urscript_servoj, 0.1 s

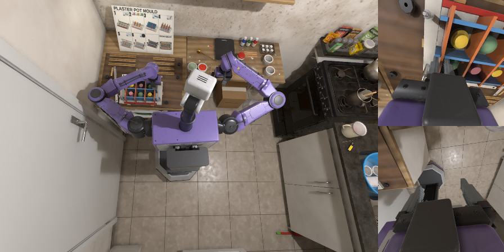R joints 123 69 81 125 68 126 -167, 380 -247 229, 0 0 -100, 0 -100 0, 94. L joints 83 55 95 120 -58 -111 -83, 430 177 70, 0 0 -100, 7 100 0, 15. Torso joints 729. Base. Camera -181 78 1193, 26 -11 -96, -7 -99 10
servoj([2.1547, 1.2086, 1.4082, 2.1897, 1.1848, 2.1988, -2.9122]) # right
rq_move(0) # right
servoj([1.4439, 0.9567, 1.6581, 2.0899, -1.0104, -1.9449, -1.4524]) # left
rq_move(215) # left
set_torso([0.729])
set_base([0.000, 0.000, 0.0000])

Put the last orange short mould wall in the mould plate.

servoj([1.4453, 0.9603, 1.6606, 2.0925, -1.0107, -1.9417, -1.4506]) # left
rq_move(201) # left
set_base([0.000, 0.000, 0.0001])
